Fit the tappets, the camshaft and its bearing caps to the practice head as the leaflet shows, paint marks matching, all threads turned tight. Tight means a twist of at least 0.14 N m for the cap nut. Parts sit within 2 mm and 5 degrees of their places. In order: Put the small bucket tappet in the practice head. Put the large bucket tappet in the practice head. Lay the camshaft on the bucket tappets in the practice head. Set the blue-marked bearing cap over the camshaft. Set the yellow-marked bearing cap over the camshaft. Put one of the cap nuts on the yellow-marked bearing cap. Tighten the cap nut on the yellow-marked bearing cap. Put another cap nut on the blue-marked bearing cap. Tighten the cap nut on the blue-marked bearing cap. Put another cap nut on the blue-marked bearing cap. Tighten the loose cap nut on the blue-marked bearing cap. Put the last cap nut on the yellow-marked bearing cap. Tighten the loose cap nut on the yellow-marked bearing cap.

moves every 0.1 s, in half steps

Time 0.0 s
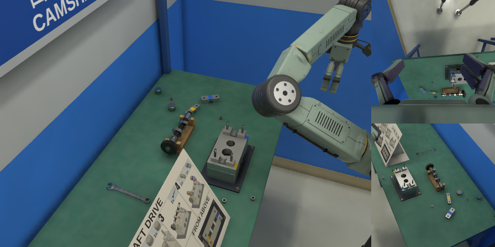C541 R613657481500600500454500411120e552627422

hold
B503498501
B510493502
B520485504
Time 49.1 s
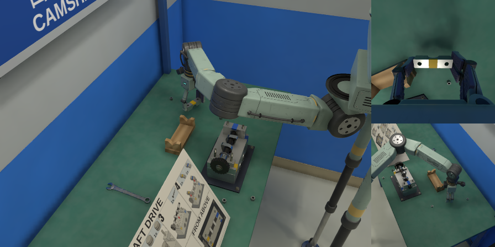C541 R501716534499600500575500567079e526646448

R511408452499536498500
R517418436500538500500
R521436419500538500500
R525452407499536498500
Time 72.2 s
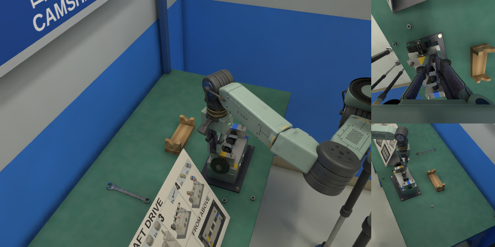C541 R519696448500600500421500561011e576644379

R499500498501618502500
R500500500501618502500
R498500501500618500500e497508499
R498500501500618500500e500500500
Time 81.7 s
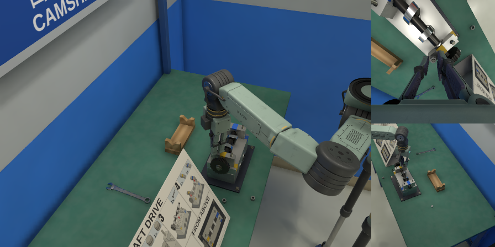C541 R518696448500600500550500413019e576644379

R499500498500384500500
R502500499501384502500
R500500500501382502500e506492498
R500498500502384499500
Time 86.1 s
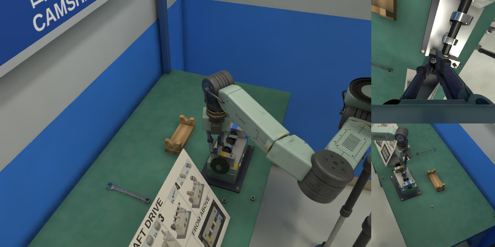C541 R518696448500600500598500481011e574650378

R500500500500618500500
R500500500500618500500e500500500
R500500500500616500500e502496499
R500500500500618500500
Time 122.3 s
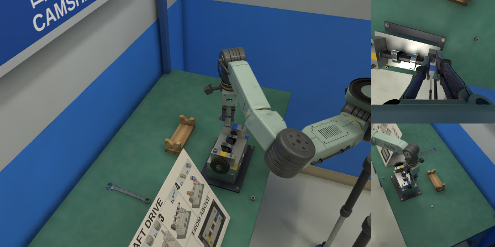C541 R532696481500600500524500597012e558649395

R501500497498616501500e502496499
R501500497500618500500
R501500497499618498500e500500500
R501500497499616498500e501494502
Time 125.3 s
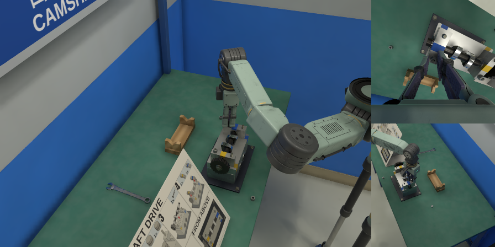C541 R532697481500600500512500401019e559645396

R499500498500384500500
R500498500501386502500
R500500500501384502500e509482499
R500500500500386500500e503494498
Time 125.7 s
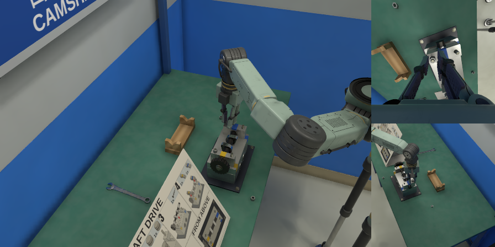C541 R532697481500600500582500442019e562639396

R498500501502384499500e497506499
R500500500500384500500e500500500
R500500500500384500500e502498499
R500500500500384500500e502498499
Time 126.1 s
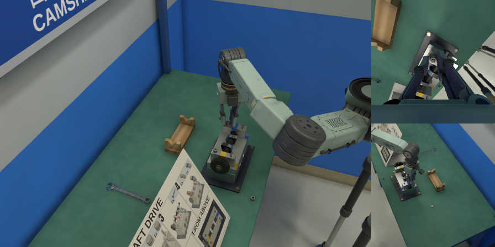C541 R532696481500600500597500524019e562639396

R500500500500384500500e499502498
R500500500500386500500e499504498
R500500500500386500500e504492499
R500500500500386500500e502500499
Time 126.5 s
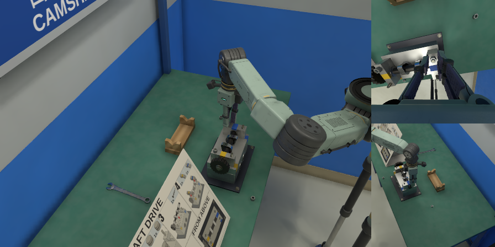C541 R532697481500600500547500588019e562638396

R500498500500386500500e502498499
R500500500500384500500e497508499
R502500499500384500500e500500500
R500500500500384500500e497506499
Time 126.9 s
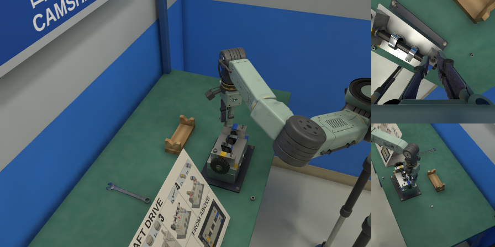C541 R532696481500600500466500594019e562639396

R500500500500386500500e503492501
R500500500500388500500e499504498
R500500500500402500500e498504501
R500500500500422500481
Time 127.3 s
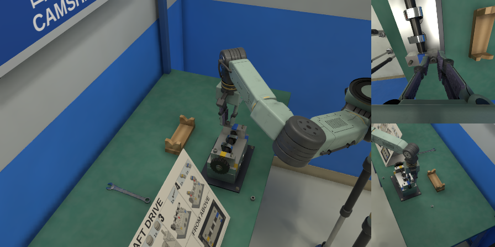C541 R532697481500600500411500545019e562639395

R500500500500454500500
R500500500500482500500
hold
R500502500500502500500
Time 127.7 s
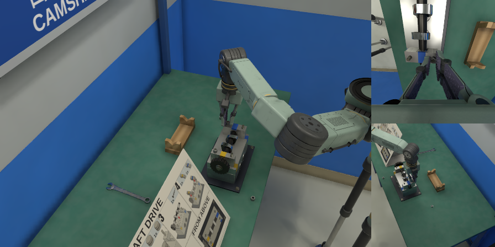C541 R532696481500600500405500532012e562637396

hold
hold
R502502499500550500500
R502502499500598500500
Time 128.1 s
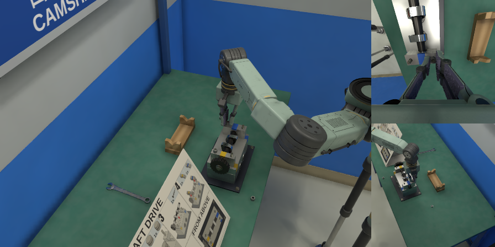C541 R532696481499600500416499554012e562638396

R502502499499618498500e482546498
R502502499499622498500
R502502499500622500500
R502502499500622500500
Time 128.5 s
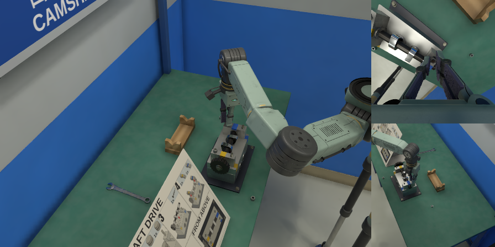C541 R532696481499600500487499599012e559647395

R502502499500622500500e494518502
R502502499497620499500e497506502
R502502499497622499500e498500501
R501502497499618498500e502496499
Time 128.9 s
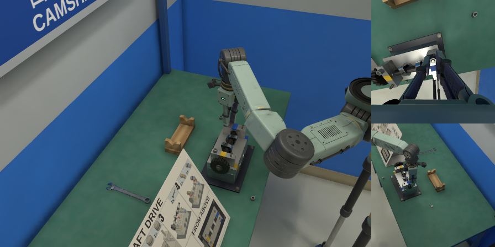C541 R532696481500600500568500574012e557650396

R501502497500620500500
R499502498500622500500e502498499
R500502500497618499500
R500502500498618501500e497506502
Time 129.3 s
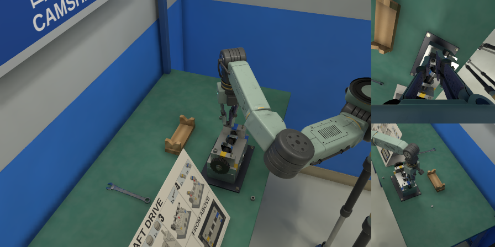C541 R532697481500600500600500496012e557650396

R499502498500622500500e502498499
R499502498500622500500
R500502500498620501500e501494502
R500502500498620501500e501494502
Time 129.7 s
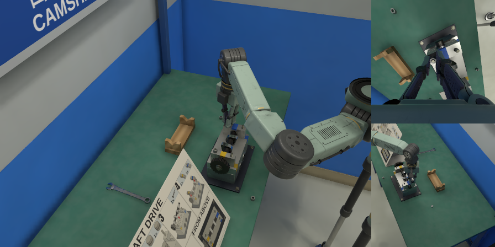C541 R532697481500600500561500420012e557650396

R500502500500620500500e498506501
R500502500499618498500e500498500
R500502500500602500500
R500502500500584500500
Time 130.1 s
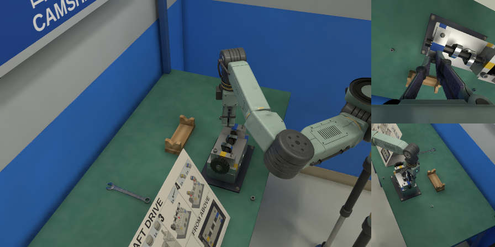C541 R532697481500600500486500401012e557650396

R500502500500570500500e498504501
R500502500498554501500e506478498
R500502500498544501500e506478498
R500502500500534500500
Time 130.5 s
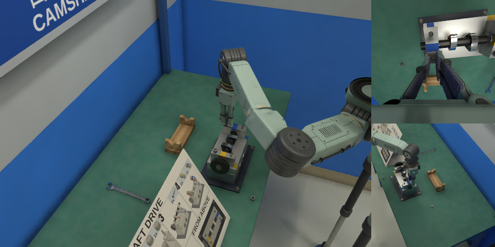C541 R532697481500600500450500413012e558649396

R499500498500520500500
hold
hold
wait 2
R500500500500500500510
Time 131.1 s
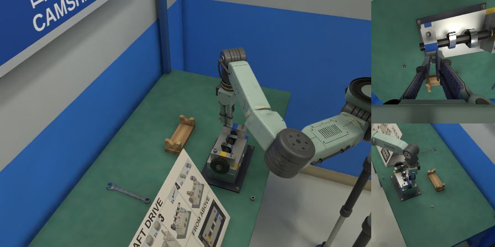C541 R532697481500600500445500416012e558649396

R500500500500500500508
hold
hold
R500500500
hold
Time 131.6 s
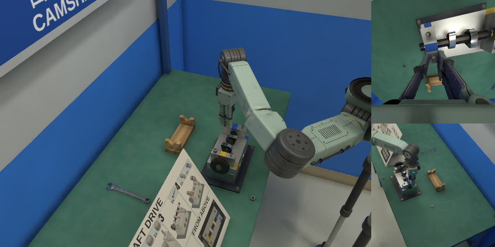C541 R532697481500600500445500416020e558649395

hold
R500472500500484500500
R501446504500464500508
R500444514500442500500
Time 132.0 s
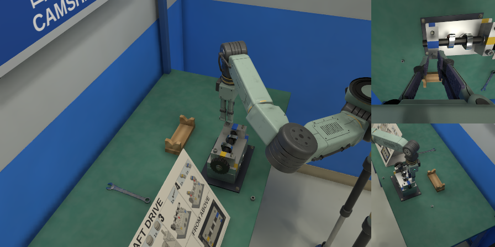C541 R532690482500600500461500408021e558645396

R500466529500430500500
R498496547500422500500
R498524562500420500500
R496544574500420500500e464500562
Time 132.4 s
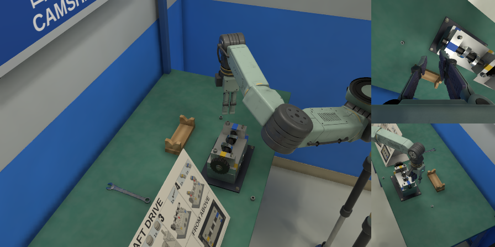C541 R531690493500600500518500402028e556637404

R496554582500422500500e458518566
R496558584502420499500
R497560586501418502500
R497558586501418502500
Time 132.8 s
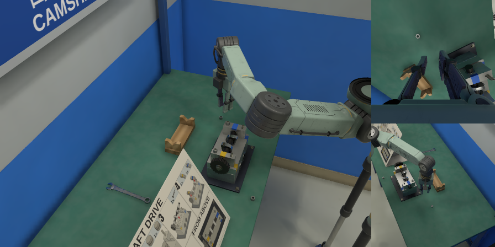C541 R531703511500600499569499428028e548639420

R497560583501418502500
R497562572501422502500
R499562556501428502500
R499554532503446501500
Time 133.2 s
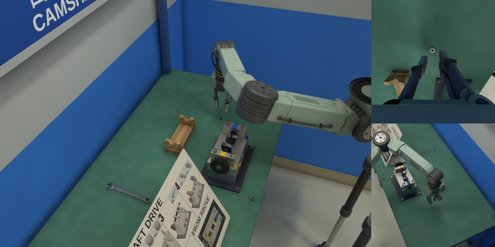C541 R530714523500600499595499469028e544641435

R498542511503468501500
R498524501501486502500
R500508500501496502500
hold
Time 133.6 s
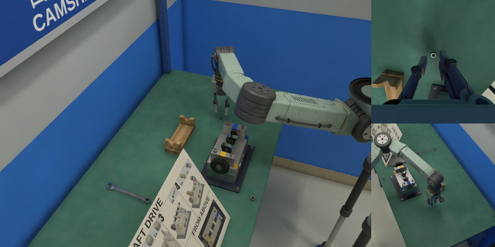C541 R530720525500600500599500484028e543643437

hold
hold
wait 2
R500520500500504500500
R500538500500508500500
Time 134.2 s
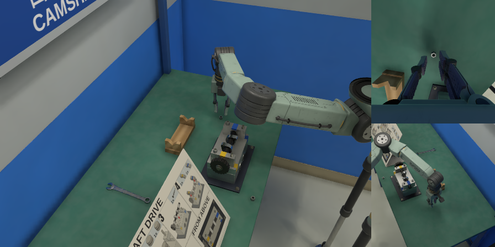C541 R530721525500600500598500483028e543644437

R500544500
R500536500
R500522500
hold
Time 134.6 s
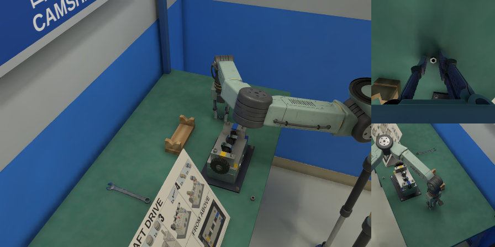C541 R530728525500600500598500480028e541647437

hold
R500498500500500500472
hold
R500500500
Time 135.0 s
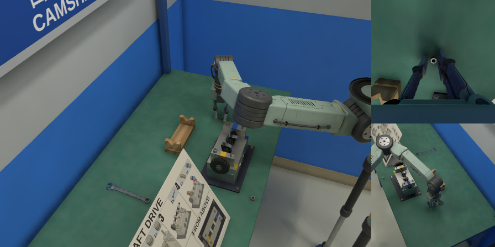C541 R530728525500600500598500480021e541647438

hold
hold
hold
hold
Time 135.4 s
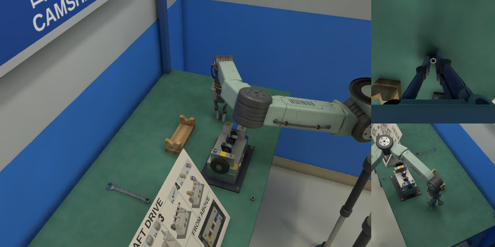C541 R530728525500600500598500480012e541647437

hold
hold
hold
R501478497500482500500
R503456493500462500500
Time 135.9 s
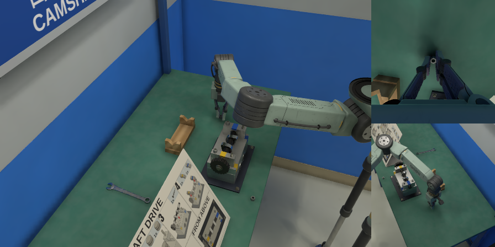C541 R530727525500600500599500485011e542646437

R505446482500442500500
R509452470500430500500e513476465
R513456458502424499500e513488451
R515460450499424498500e513498443
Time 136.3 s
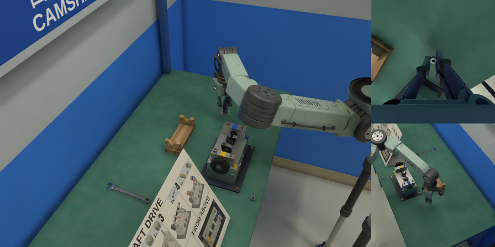C541 R532715517499600501592500539011e545641430

R517458446499422498500e516496444
R517460446499424498500e517500443
R517460446499424498500e520498446
R517460446499422498500e520504446
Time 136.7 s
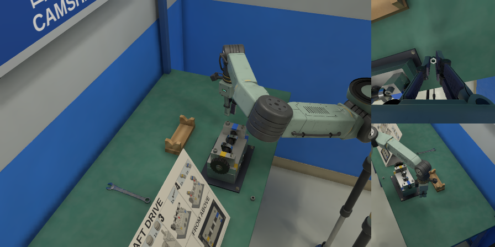C541 R536706506500600501557500582011e549640418

R515458447499422498500e522500450
R515458447499422498500e529484450
R516460448499424498500e527492454
R517458446499422498500e530494451
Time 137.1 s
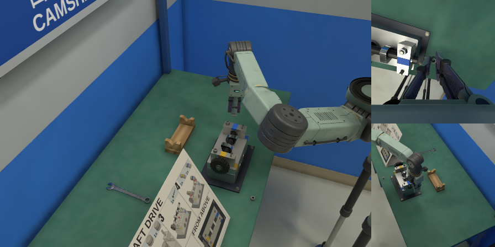C541 R539697495500600501503499600011e554639407

R517460446499422498500e537484451
R517460446497422499500e534492454
R517458446497422499500e536490457
R515460447499420498500e545478459
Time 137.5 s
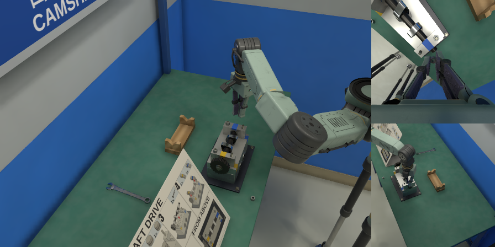C541 R543689483500600500448500586011e562637396

R514472452500422500500e538490460
R512488463500426500500e527502468
R506508477499434498500e520496480
R502520489499448498500e514488493
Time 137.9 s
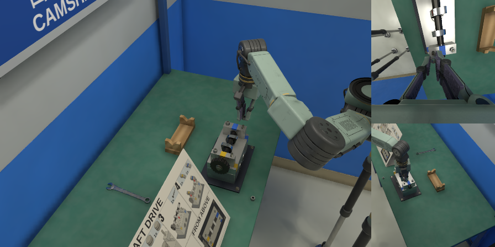C541 R545687476500600500413500550011e569635389

R502516496499472498500
hold
R500500500
hold
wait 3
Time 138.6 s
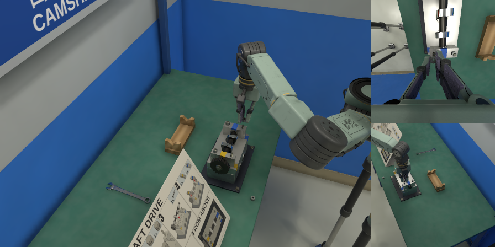C541 R545689476500600500409501542011e570634389

R500512500501500502500
R498524501
R498526501
R498518501
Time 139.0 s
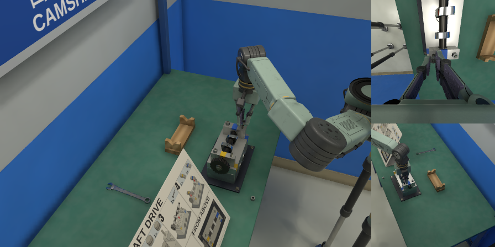C541 R545693476500600500409500542011e569635389

R500514500
R502512499
R500512500
R500510500
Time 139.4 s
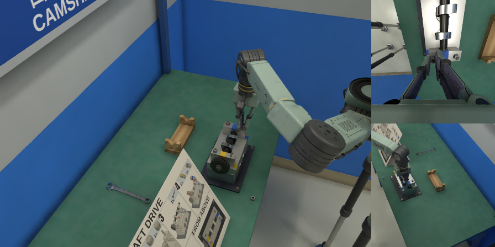C541 R545695476500600500409500542011e569636389

hold
R500504500
hold
hold
R500502500500546500500
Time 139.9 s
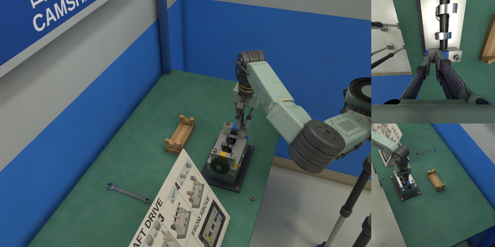C541 R545696476500600500410500545011e569637389

R500502500500594500500
R500502500500616500500e476558499
R500502500500618500500
R500502500500616500500
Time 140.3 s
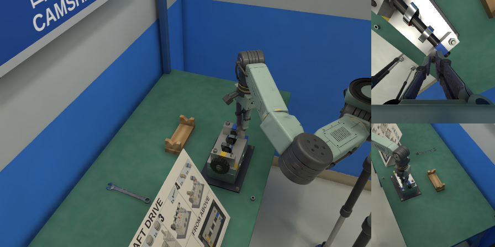C541 R545696476500600500471500596011e565646388

R500502500500618500500e491520501
R500502500500618500500e496512501
R500502500500614500500e502496499
R500502500500616500500e500502500
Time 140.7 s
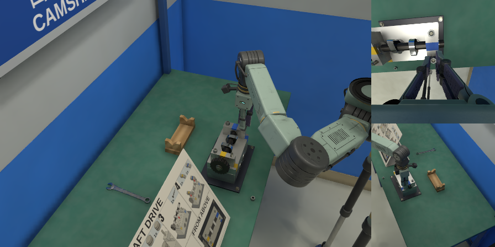C541 R545696476500600500553500585011e564649389

R500502500500616500500e500502500
R500502500500618500500e497510499
R500502500500614500500e502496499
R500502500500616500500e500498500
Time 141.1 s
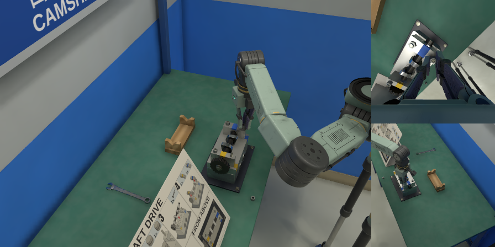C541 R545696476500600500599500516011e563649389

R500502500500614500500e497508499
R500502500500614500500e500502500
R500502500500614500500e500502500
R500502500500612500500e502498499
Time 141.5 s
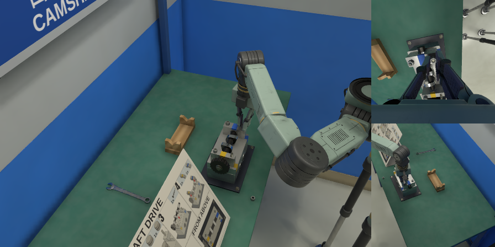C541 R545696476500600500578500437011e563650389

R500502500500614500500e500500500
R500502500499616503500e502496499
R500502500501614502500e497512499
R500502500500614500500e500500500
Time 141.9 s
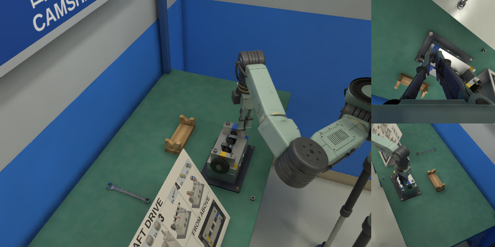C541 R545696476500600501505501400011e563650389

R500502500498614501500e498504501
R500502500498616501500e503490501
R500502500500612500500
R500502500500592500500e494516502
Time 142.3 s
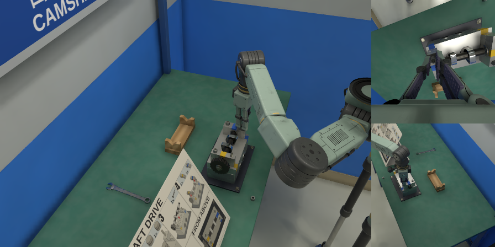C541 R545696476500600501431500428011e563650389

R500502500500570500510
R500502500500538500508
R500502500500514500500
hold
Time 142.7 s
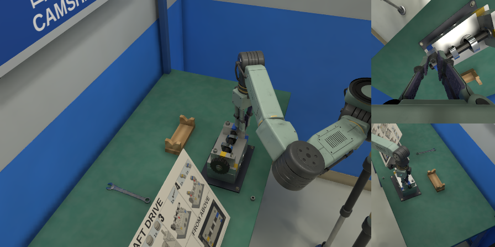C541 R545696476500600500415500447019e562653389

hold
hold
R500500500500452500500
R500500500500406500500
R499498498500386500500
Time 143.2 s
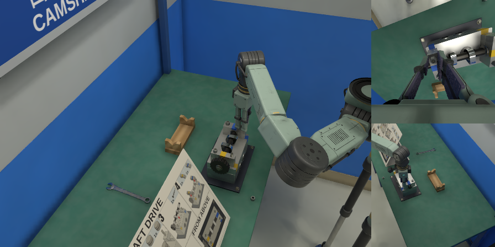C541 R545696476500600500446500416019e563650389

R499498498500386500500
R500500500500384500500
R500500500500384500500
R500498500502386499500e512476499
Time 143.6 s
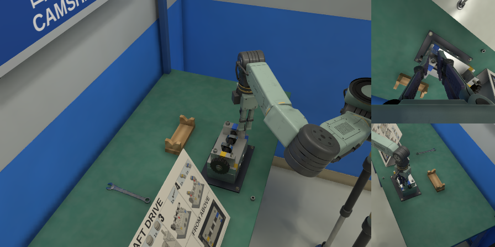C541 R545696476500600500527500404019e567640389

R500498500502384499500e511482498
R498500501500386500500e501500497
R500500500500384500500e500502500
R500500500500386500500e497506499
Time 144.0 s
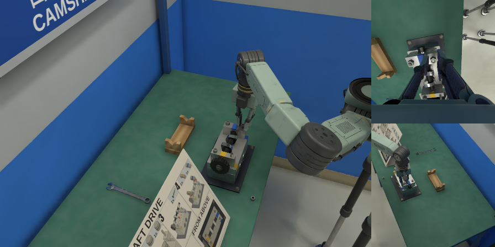C541 R545696476500600500590500456019e568638389

R499498498500384500500e503494498
R500498500500384500500e502498499
R500500500500384500500e499504498
R500500500500386500500e500500500
